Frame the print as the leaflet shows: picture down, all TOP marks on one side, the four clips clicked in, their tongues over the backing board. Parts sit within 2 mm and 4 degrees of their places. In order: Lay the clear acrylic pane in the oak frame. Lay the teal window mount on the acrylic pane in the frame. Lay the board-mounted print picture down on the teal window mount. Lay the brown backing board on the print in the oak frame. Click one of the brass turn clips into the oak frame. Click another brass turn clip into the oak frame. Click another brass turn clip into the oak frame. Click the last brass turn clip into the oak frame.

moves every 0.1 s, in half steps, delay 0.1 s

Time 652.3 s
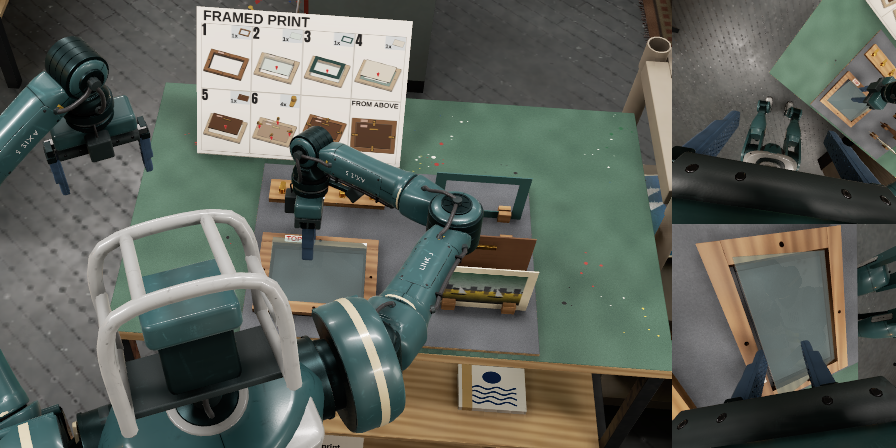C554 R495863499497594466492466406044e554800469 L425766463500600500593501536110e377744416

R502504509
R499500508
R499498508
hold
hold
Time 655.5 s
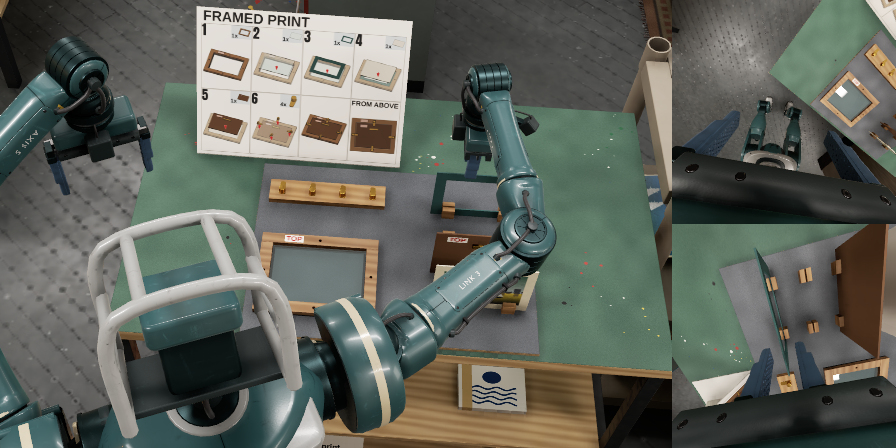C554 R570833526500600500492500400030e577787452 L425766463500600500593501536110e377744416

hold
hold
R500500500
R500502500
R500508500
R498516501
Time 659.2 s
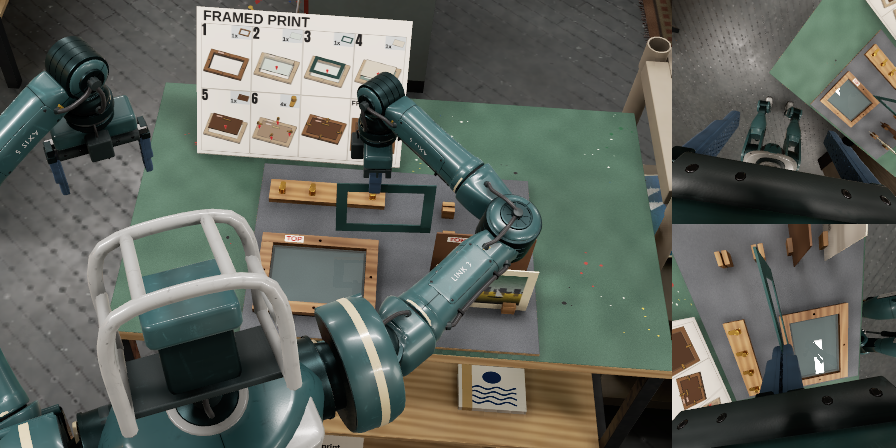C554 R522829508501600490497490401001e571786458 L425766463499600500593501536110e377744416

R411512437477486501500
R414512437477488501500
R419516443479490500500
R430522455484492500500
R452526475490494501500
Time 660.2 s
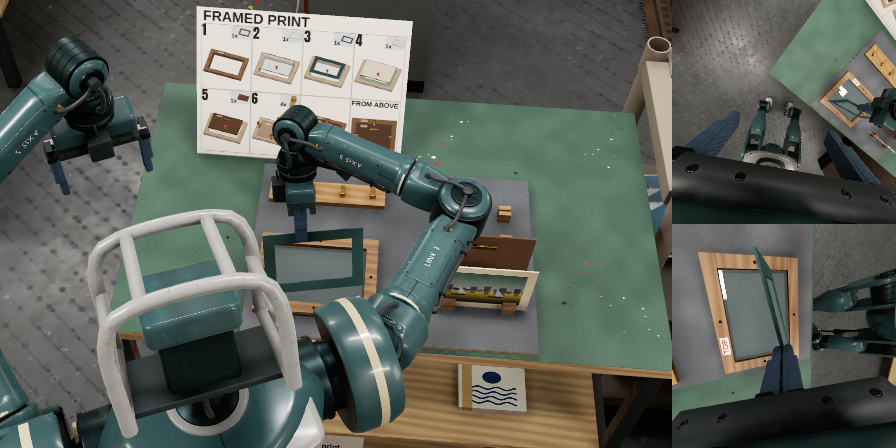C554 R492837488504594466511466407001e556792470 L425766463500600500593501536110e377744416

hold
hold
R501508502
R503514500
R502518499
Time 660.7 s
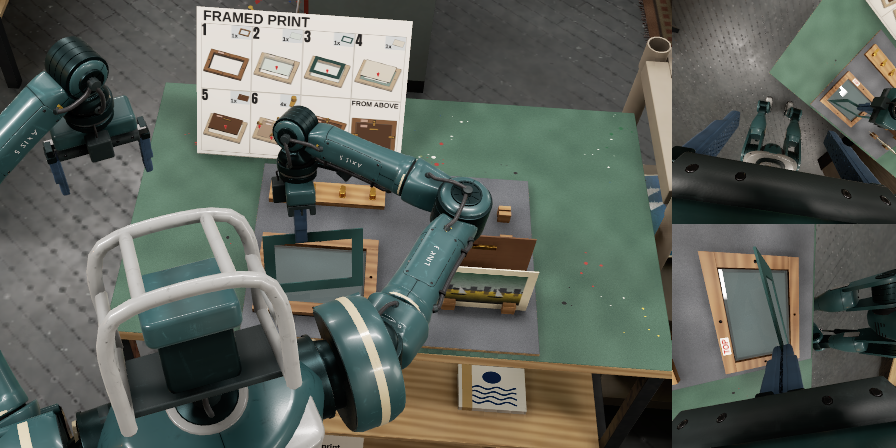C554 R492838488503594466511466406001e556791469 L424766463500600500593501536110e377744416

R502518499502502499500
R502514493502508499500
R504508489500516500500
R505502485500522500500
R504500483500522500500
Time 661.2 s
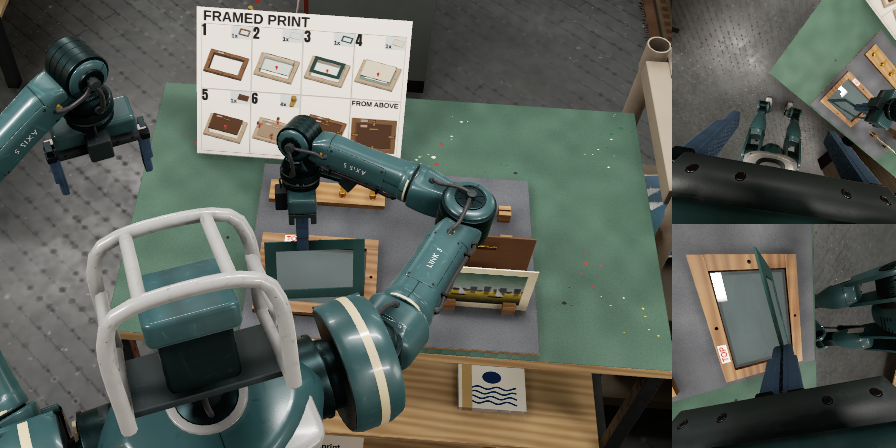C554 R493842486500594467501467406001e559792467 L425766463500600500593501536110e377744416

R504500486500516500500
R503500492500510500500
hold
R499500498500502500540
R499502498500500500540
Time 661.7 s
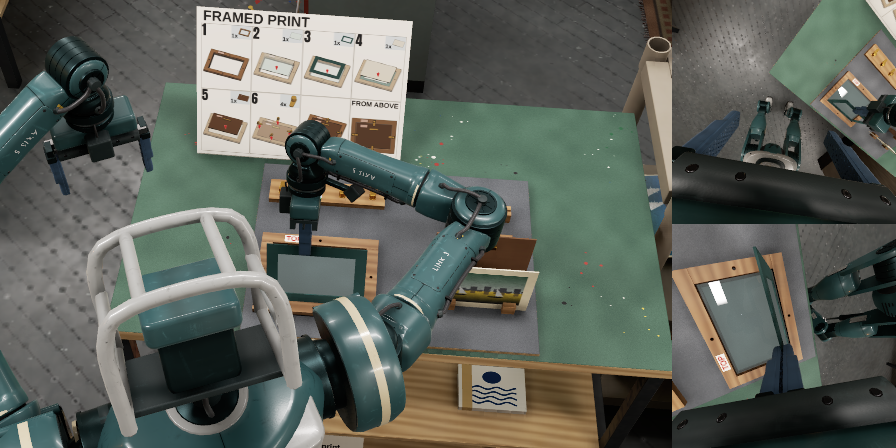C554 R494842484497594467492467406003e561792466 L425766463500600500593501536110e377744416

R500500500498500501540
R500500500498500501532
hold
R500500500
hold
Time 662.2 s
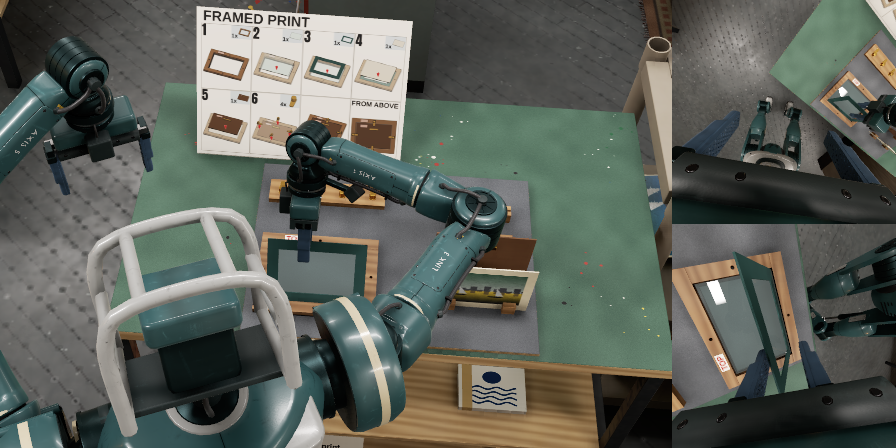C554 R494842484497594467492466406043e561793466 L425766463500600500593501536110e377744416

hold
R500502503
R502510514
R504522529
R504532539
R505540543502500499500
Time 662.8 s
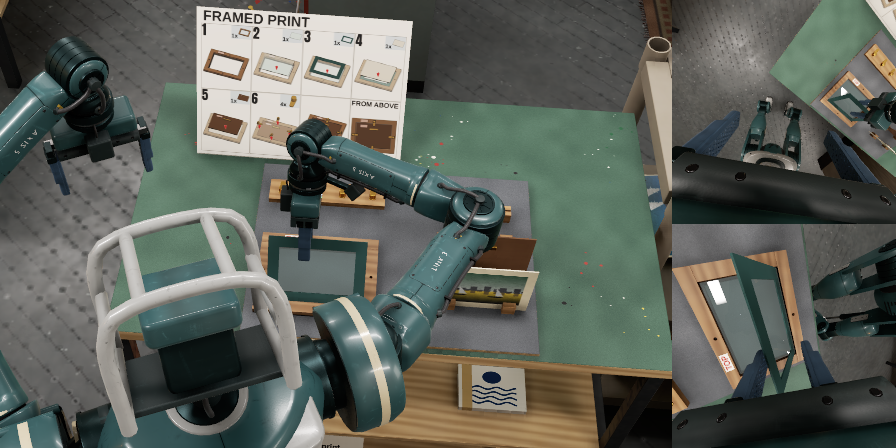C554 R494845488497594466493466406044e559794467 L425766463500600500593501536110e377744416

R506546540
R503548534
R504546526
R503542519
R502536514
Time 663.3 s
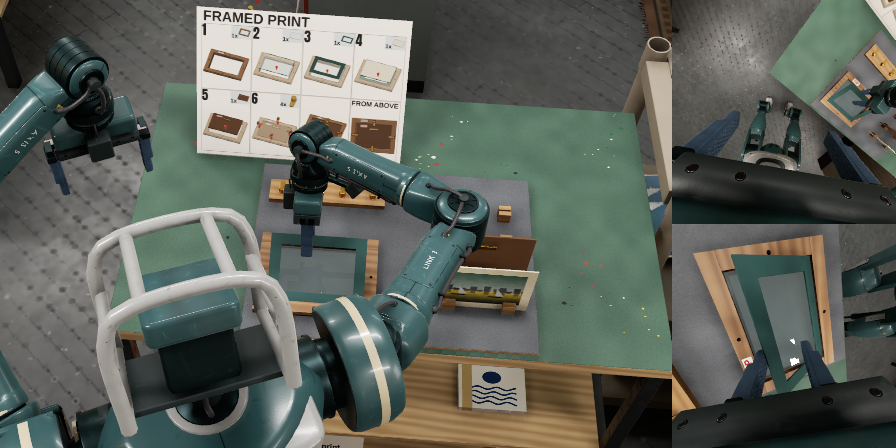C554 R495856496497594466492466406044e556797469 L424766463500600500593501536110e377744416

R501532510
R501524507
R501514507
R501506507
R499502508
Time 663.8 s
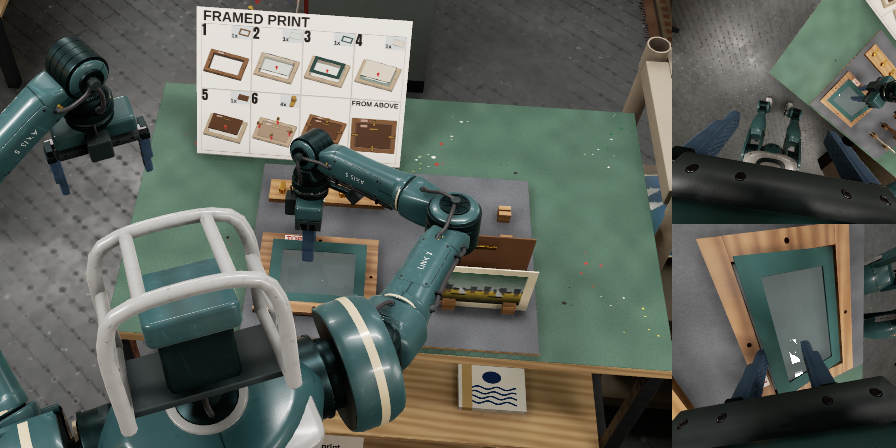C554 R495863499497594467492466406044e553800469 L425766463500600500593501536110e377744416

R501500507
R500498506
R501498504
R500500503
hold
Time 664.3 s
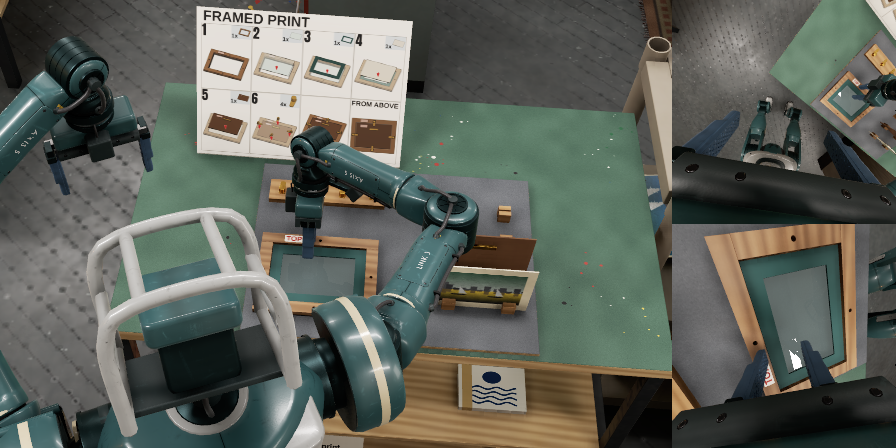C554 R495864501497594467492467406044e553800470 L425766463500600500593501536110e377744416

hold
hold
R503490497500512497486
R507476496499526496500
R518460493499546493500e532474488
R526452488499562490500e547470478
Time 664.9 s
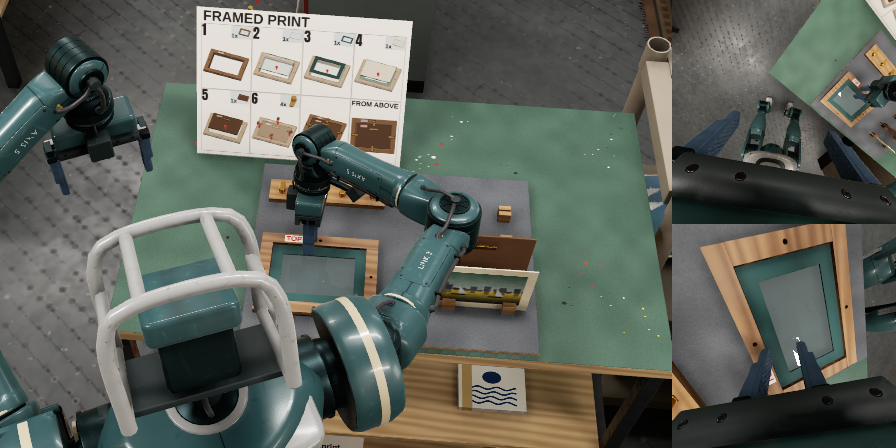C554 R496860501495594467479467408030e556798468 L424766463500600500593501536110e377744416

R540450482498570489500
R551454477498572489500
R561458473498574489500
R564460473497574487500
R564460473497572487500
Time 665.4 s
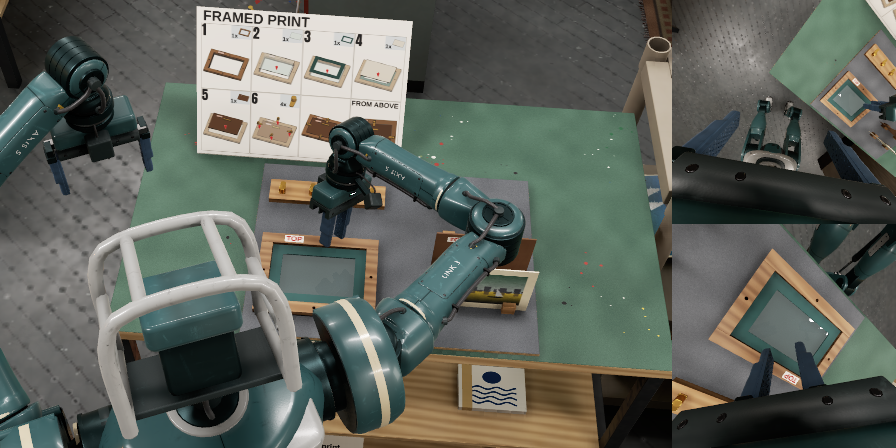C554 R508849496486595473429471436030e570793459 L425766463500600500593501536110e377745416

R563460472497572487500
R564462473497572487500
R567462474498572489500
R568466475500572487500
R570472474497574487500
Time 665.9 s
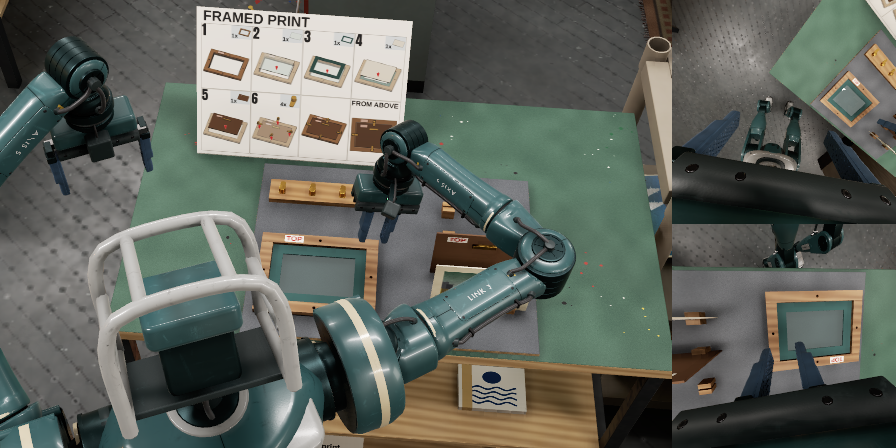C554 R525838489481597483402480497030e584788441 L424766463500600500593500536110e377745416

R571478475497574487500
R574486476497572487500
R578492477497572487500
R580498476498572489500
R583500476498572489500
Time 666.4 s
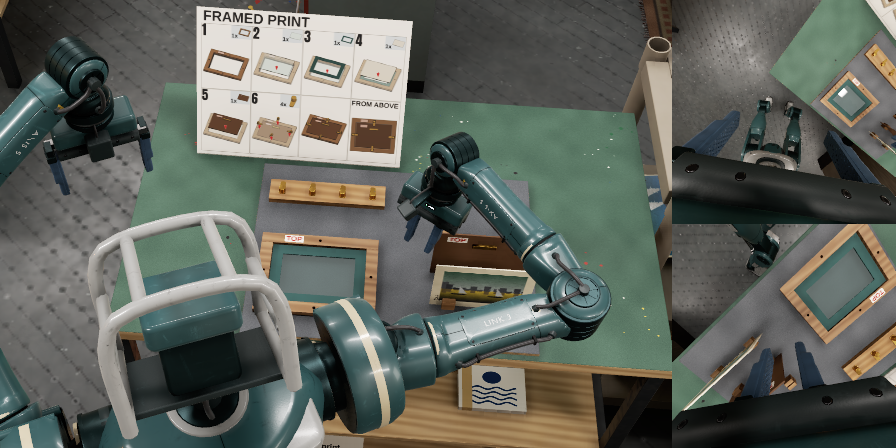C554 R548833482485599495425492566030e593785417 L424766463500600500593500536110e377745416

R583502476497572487500e508494442
R583502476498572486500e505498445
R580502476498570486500
R574502478498564489500
R564502482498556491500
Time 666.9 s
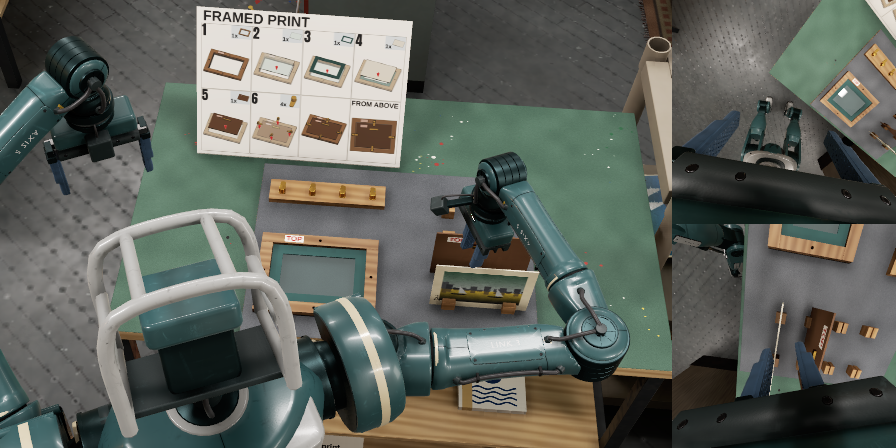C554 R570833476496600501482499598030e595783403 L425766463500600500593501536110e377744416

R545502485499540493500
R526500491499524496500
R513500497
R504500499499502498500
hold
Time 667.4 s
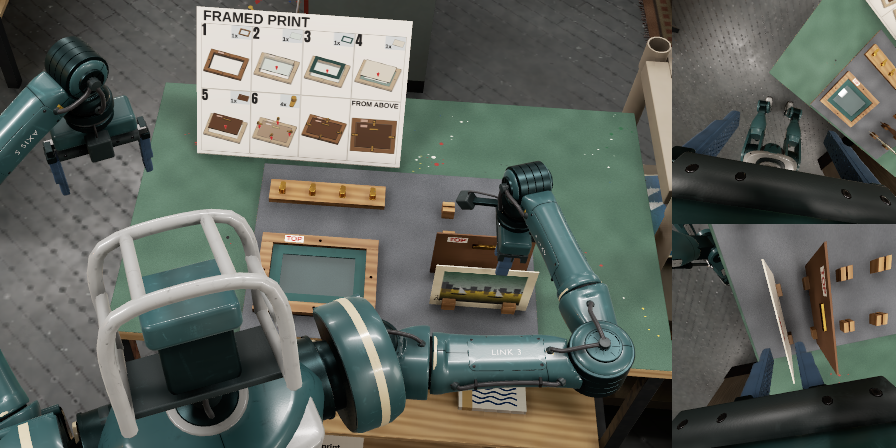C554 R578833474500600501508499600030e594782399 L424766463500600500593501536110e377744416

hold
R500508500
R501516502
R503528500502500499500
R504536502e500506500
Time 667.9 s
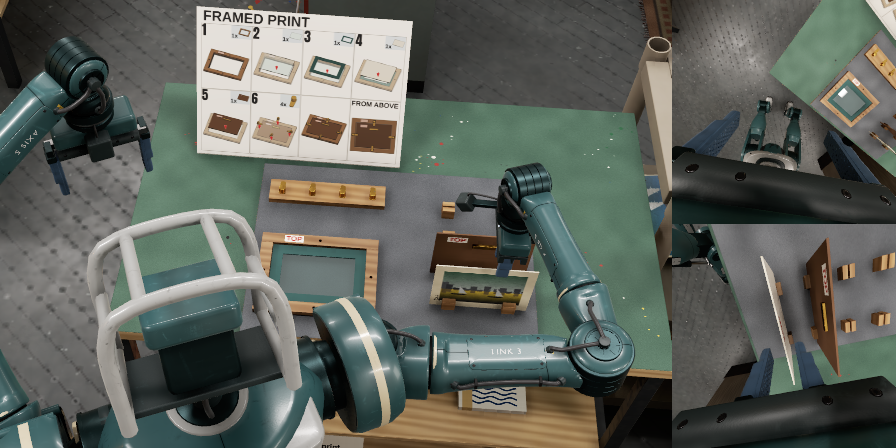C554 R579835474500600501508499600030e594781399 L424766463500600500593501536110e377744416

R503530500
R503520500
R502510499499500498500
hold
hold
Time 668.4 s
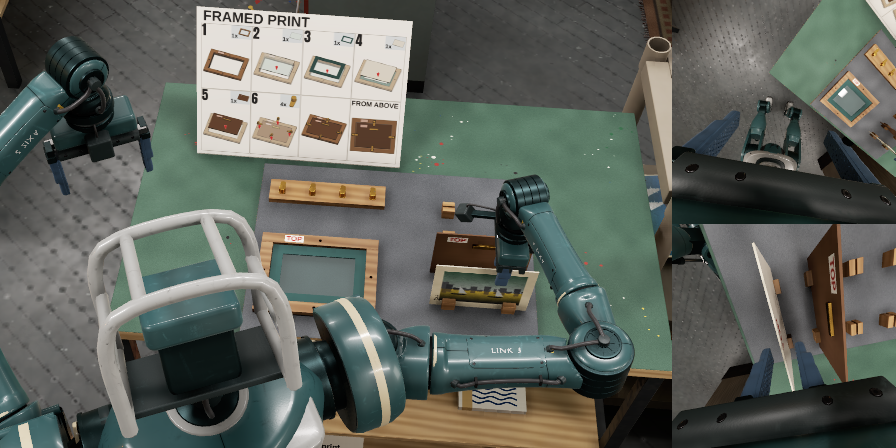C554 R579841474501600501508499600030e594782399 L425766463500600500593501536110e377744416

R500500500500500500470
hold
hold
hold
hold
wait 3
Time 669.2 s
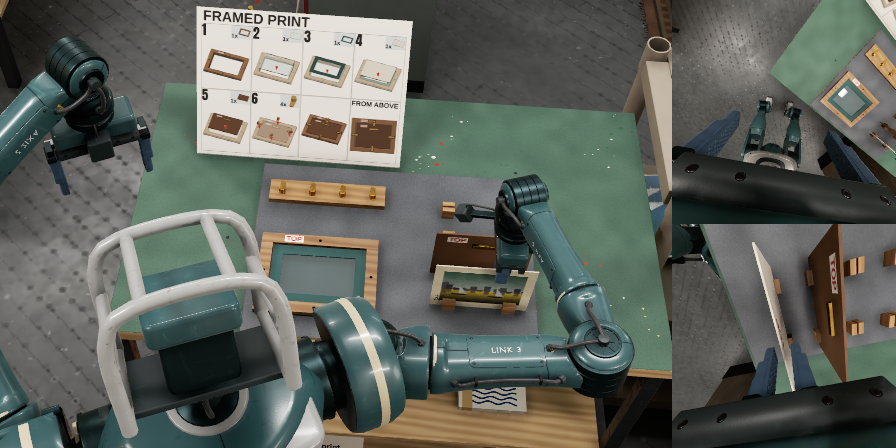C554 R579841474501600500508499600010e594782400 L425766463500600500593501536110e377744416

hold
hold
hold
hold
R500488500
R498476501
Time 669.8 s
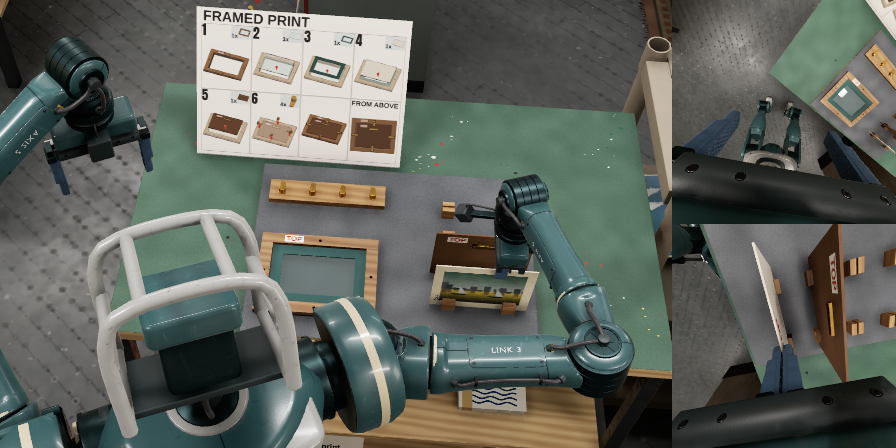C554 R579841474501600500508499600001e594782400 L425766463500600500593501536110e377744416

R498458501501498502500
R493446501501492502500
R476452500501476504500
R458470497501458507500e501510507
R444484496501442510500e500512513
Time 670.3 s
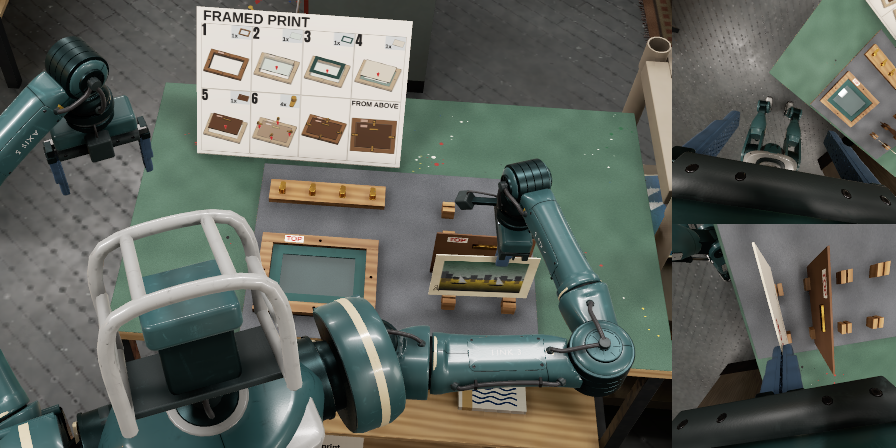C554 R577831474500600501500499600001e594781400 L425766463500600500593501536110e377744416

R432492495499434511500e502510517
R431496494499430511500
R429496495500430513500
R431496494500430513500
R432496495500430513500
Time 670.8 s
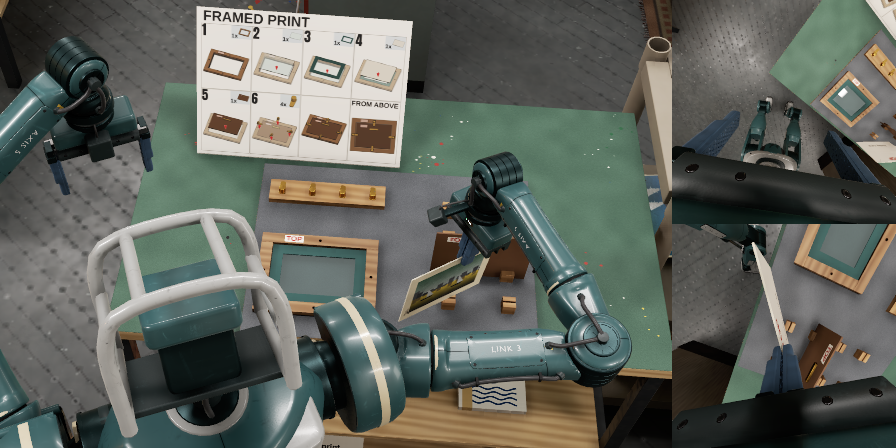C554 R558828472490599497438496578001e595784406 L425766463500600500593501536110e377744416

R432496495500430513500
R432496498500430513500e495510549
R435498501500430513500e492510555
R437500507500432513500e489506560
R438502511498432513500
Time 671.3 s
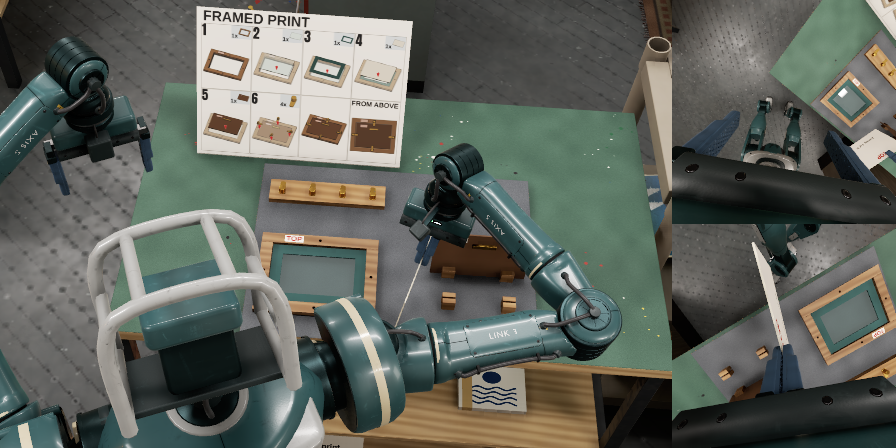C554 R540827471484598487404487524001e593785420 L424766463500600500593501536110e377744416

R439504515499430511500
R439506521500430513500
R440508523500430513500
R442506524500430513500
R442506524500430513500
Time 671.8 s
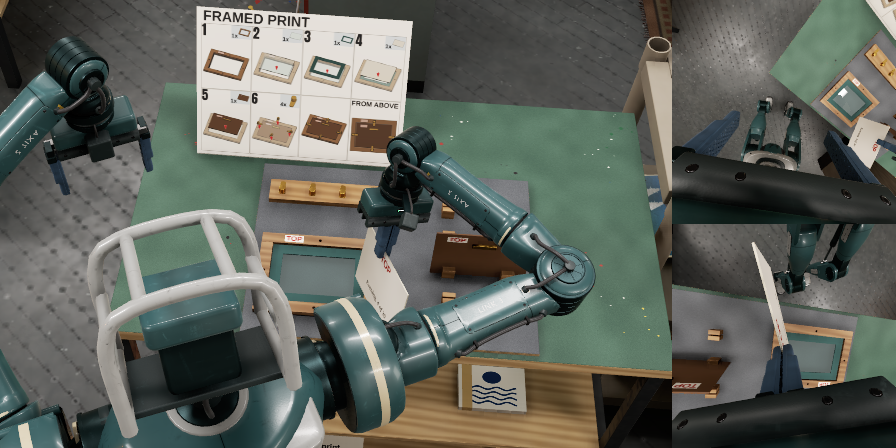C554 R525829475485596476408478467001e587786436 L425766463500600500593501536110e377744416

R442508524500432513500
R442508524500432513500e451506569
R443506526500430513500e444504567
R443506526500430513500e443500563
R443508526499430511500e439504558
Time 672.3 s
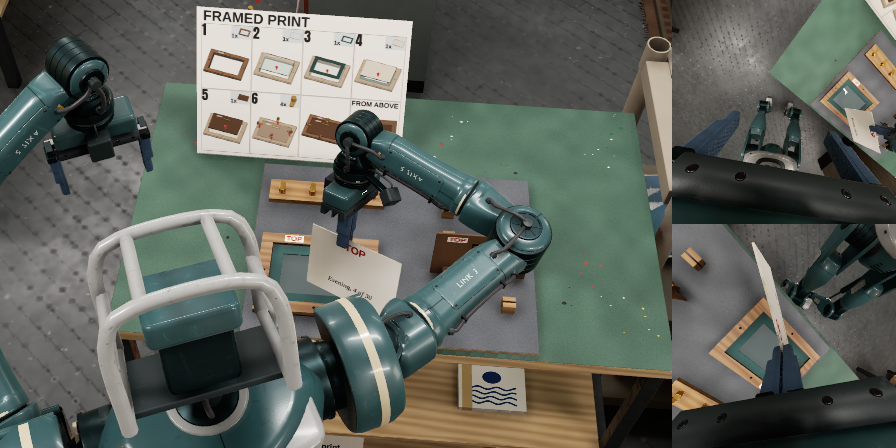C554 R508831482494594468456468416001e571788458 L425766463499600500593501536110e377744416

R444508524501432510500
R447514522501440510500
R453518519501452510500
R464522513500472506500
R477524504501490502500
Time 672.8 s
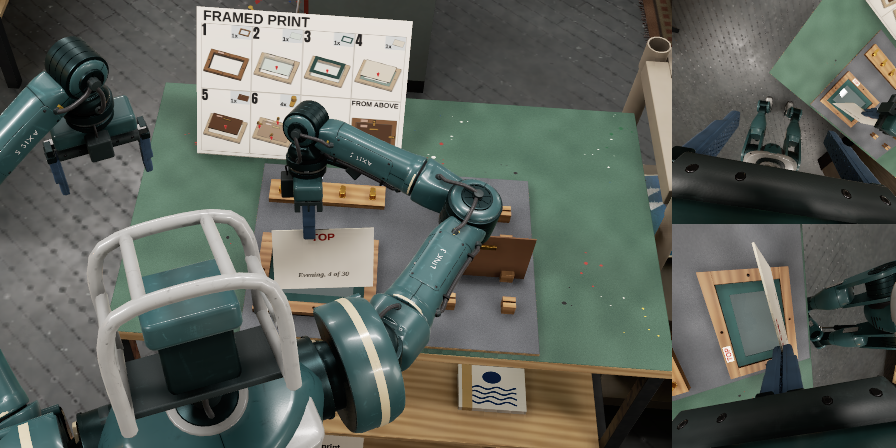C554 R495834487503594466506466406001e558790468 L424766463500600500593501536110e377744416

R490516501
hold
hold
hold
R500506500
R500514500
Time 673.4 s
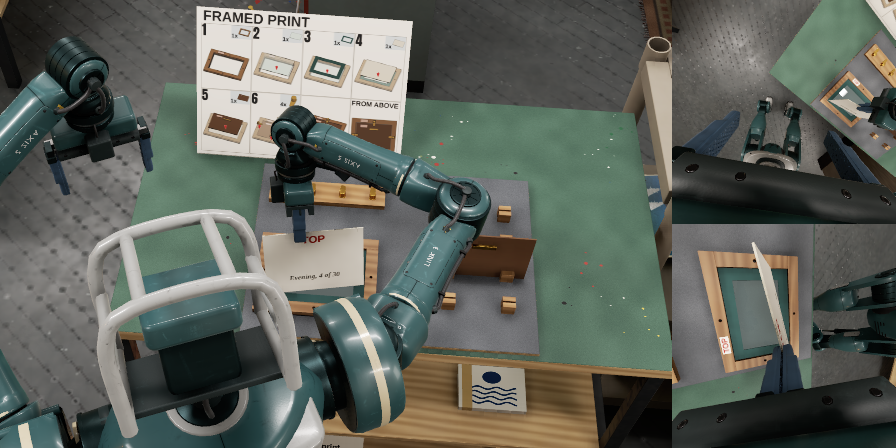C554 R491837488504594467510467406001e555792470 L425766463500600500593501536110e377744416

R500516500
R500516500
R503512495500508500500
R504506489500516500500
R505502485500520500500
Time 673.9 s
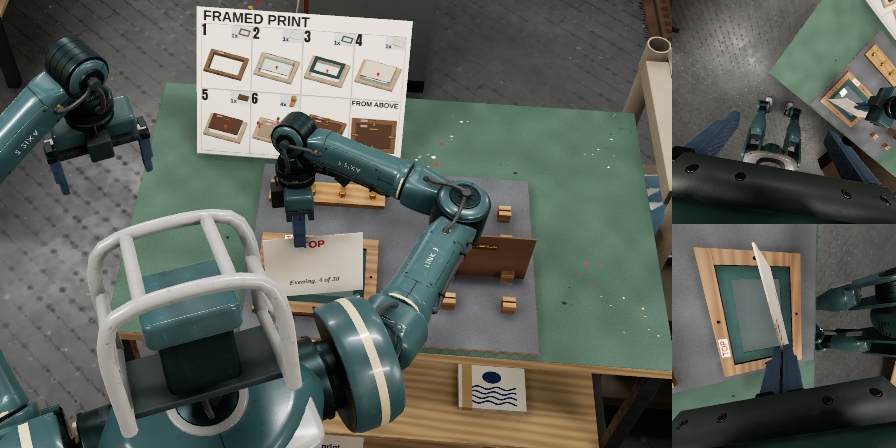C554 R492841487503594467508467406001e556793469 L424766463500600500593501536110e377744416

R505502485500522500500
R505500488498518501500
R503500492498510501500
R502500496500504500500
R499502498500502500540
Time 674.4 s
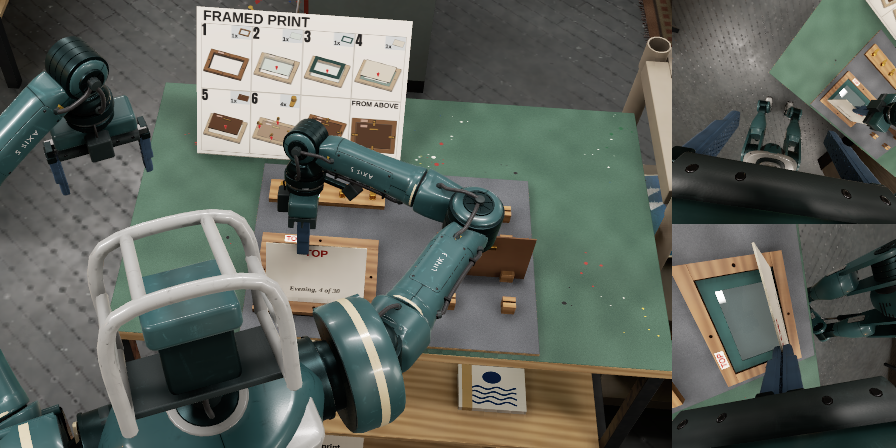C554 R493841484497594466493466406001e561793466 L425766463500600500593501536110e377744416

R500502500500500500540
R500500500500500500540
R500500500500500500533
hold
hold
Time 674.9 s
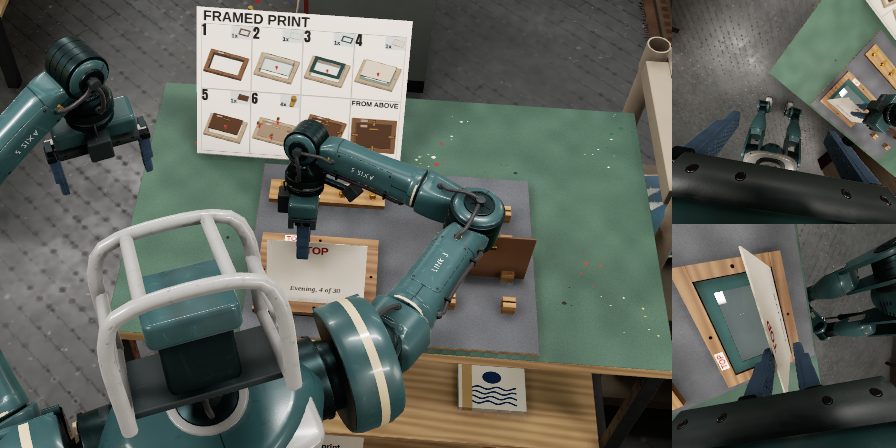C554 R493841484497594467493466406034e561793466 L424766463500600500593501536110e377744416

hold
hold
R500500503
R502510514
R504522529
R504534539
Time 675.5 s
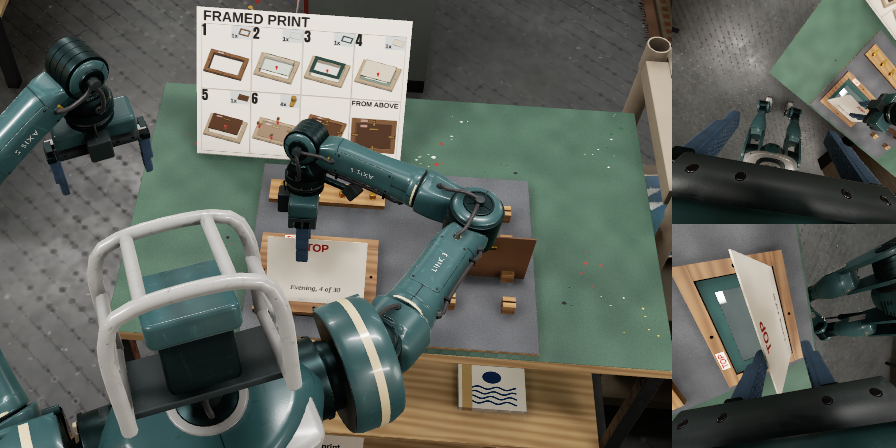C554 R493842485497594467493466406044e560794466 L425766463500600500593501536110e377744416

R504542544
R504546541
R505548533
R504546526502500499500
R503542519
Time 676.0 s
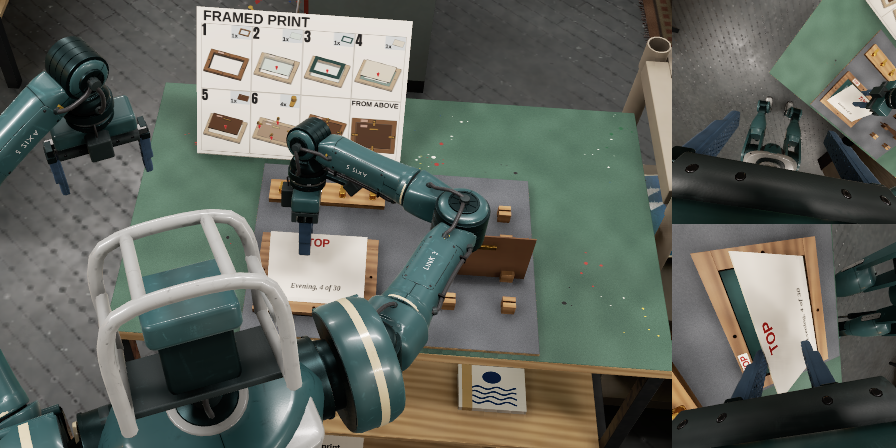C554 R494855496497594466493466406044e555798469 L425766463500600500593501536110e377744416

R500538513
R501534510
R501524507
R501514507
R501506507
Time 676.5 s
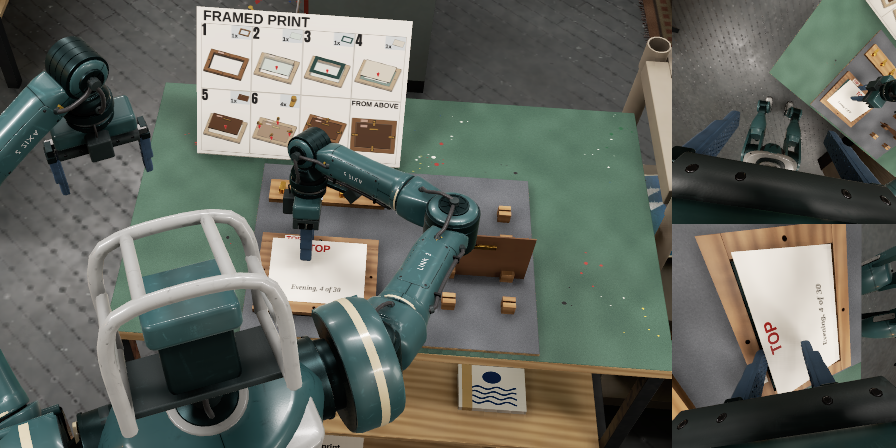C554 R494863499497594466492466406044e553801470 L425766463500600500593501536110e377744416

R501502507
R501500507
R501500507
hold
hold
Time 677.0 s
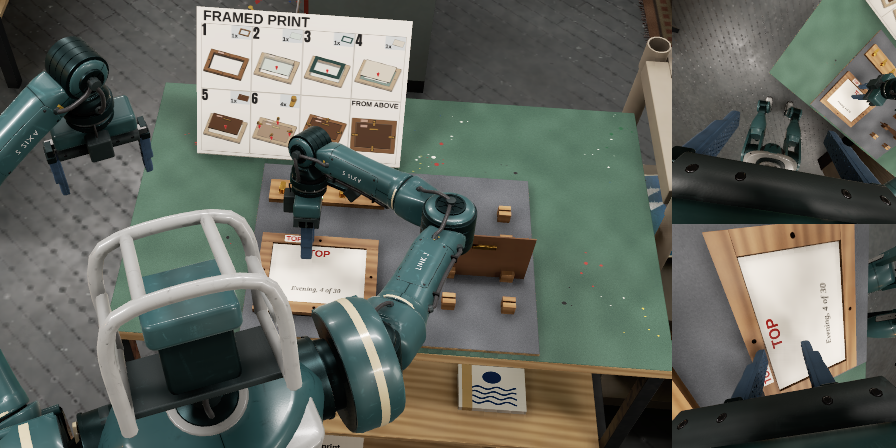C554 R494864501497594466492466406044e552801470 L424766463500600500593501536110e377744416

hold
R507482499503500500486
R517462498506500500500
R539444496510500499500
R559438492511500498500e556464470
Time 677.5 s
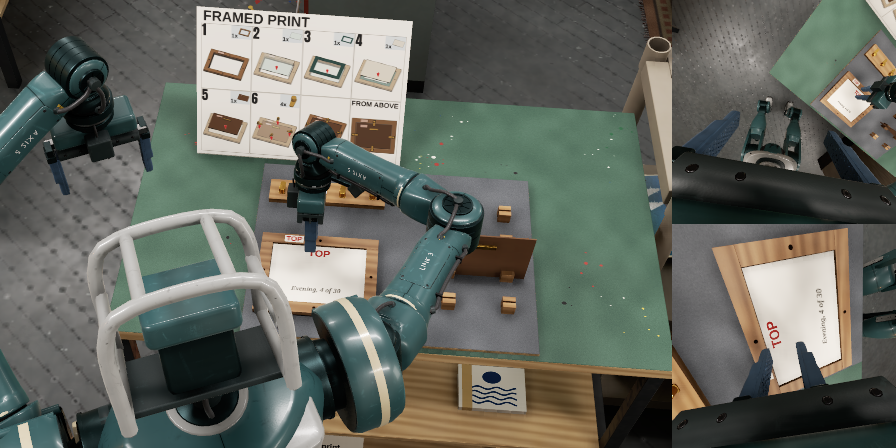C554 R497858501497595469493469405030e554800469 L424766463500600500593501536110e377744416

R577438489511500498500e567462458
R589442487510500499500
R593446485510500499500
R593446485511500498500
R596450486511500498500
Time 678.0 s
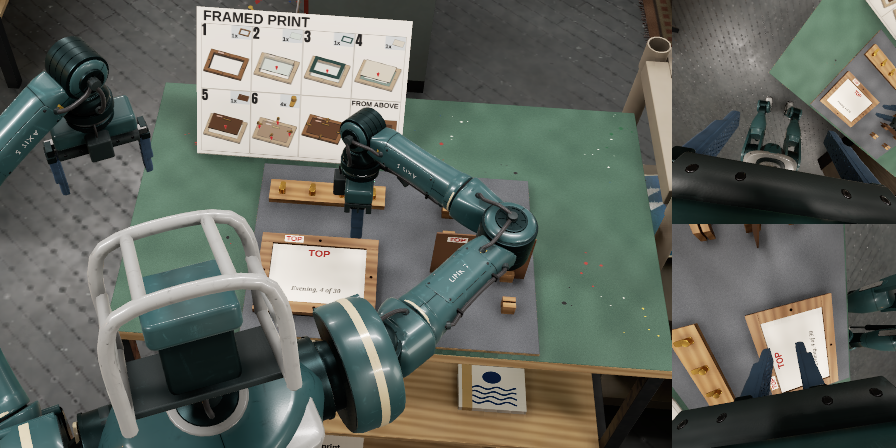C554 R519842498499598481492481402030e572791457 L425766463500600500593501536110e377744416

R599456486511500498500
R600466485511500498500
R602474486511500498500
R605486486511500498500
R606494485511500498500
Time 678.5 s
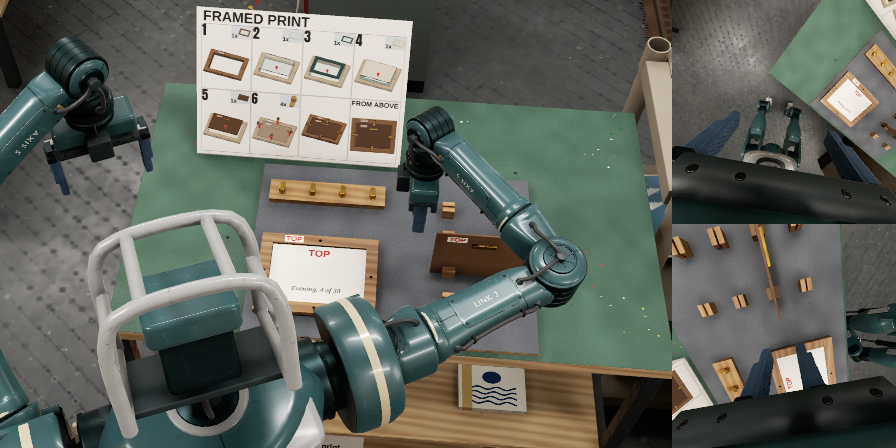C554 R546832495500600492492492401030e586787438 L425766463500600500593500536110e377744416

R599498486510500499500
R583500489510500499500
R557502493
R534502494504500499500
R517500498
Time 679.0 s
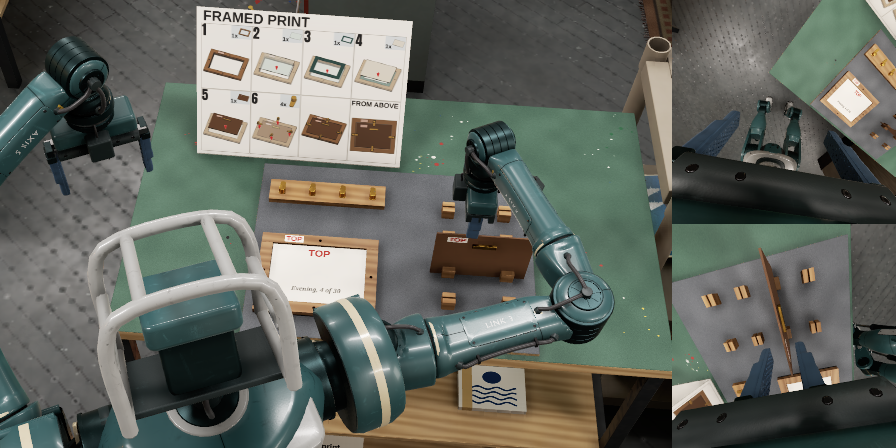C554 R568832492501600501492501400030e592784420 L425766463500600500593501536110e377744416

hold
R500500500
hold
hold
hold
R500508500
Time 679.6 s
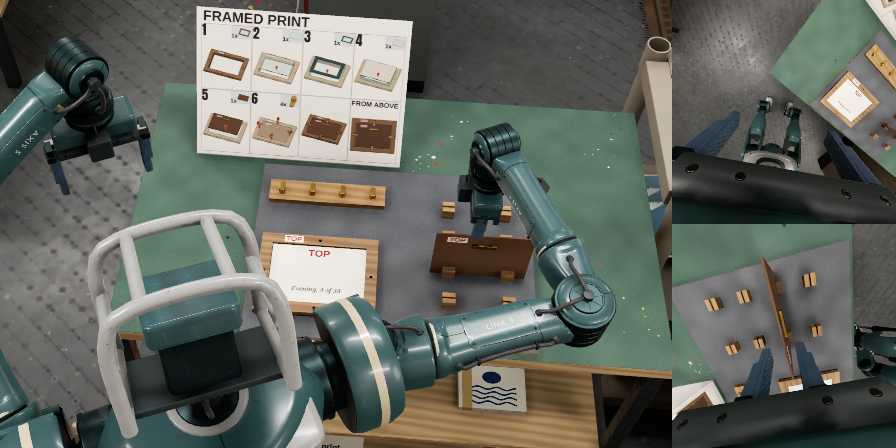C554 R569832492501600501492501400030e593784420 L424766463500600500593501536110e377744416

R500518500
R500532500499500498500
R500540500
R498534501
R498524501
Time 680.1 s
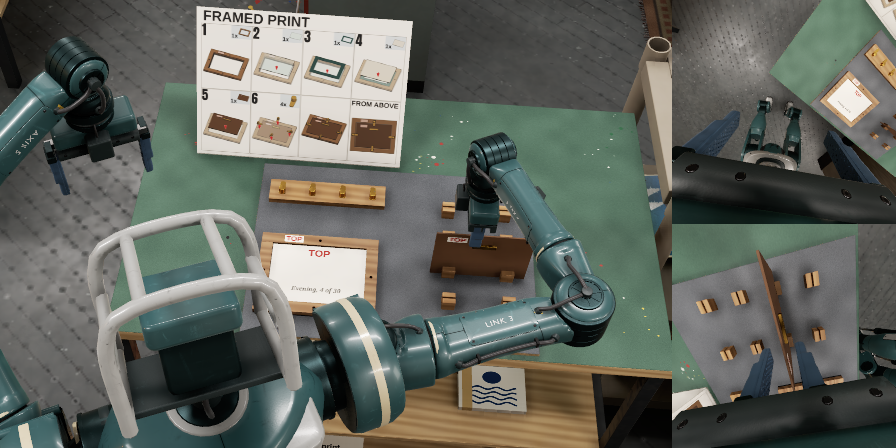C554 R569839492502600500492501400030e593784420 L425766463500600500593501536110e377744416

hold
R500504500
hold
R502500499500500500470
hold
hold
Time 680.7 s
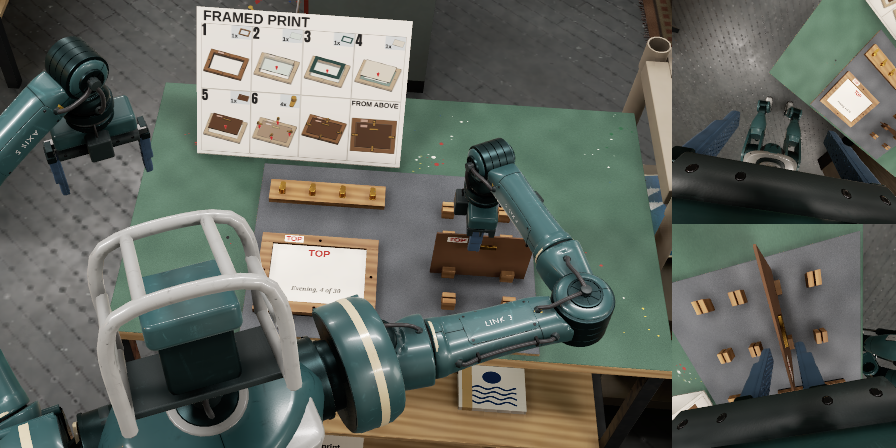C554 R569842492502600501492501400023e592784420 L425766463500600500593501536110e377744416

hold
hold
hold
hold
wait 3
R498488501e501506502
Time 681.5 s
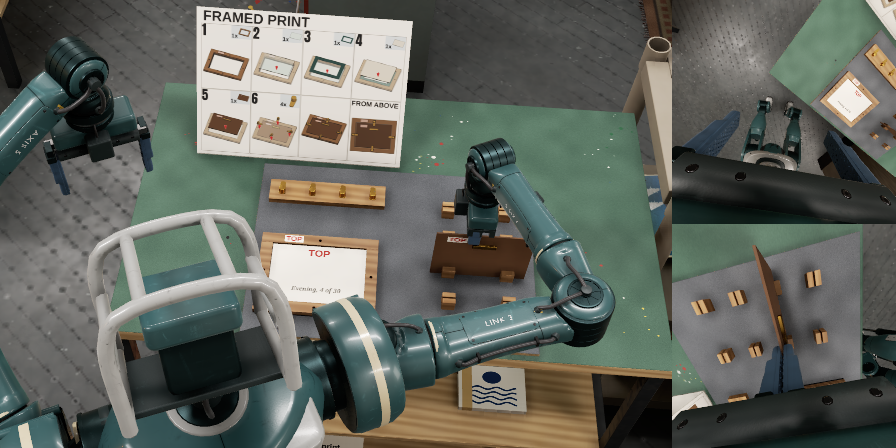C554 R569841492502600501492501400002e592784420 L425766463500600500593501536110e377744416

R497476500e500508500
R497458500
R489448499498500501500
R465456499494498500500
R438474498492494499500
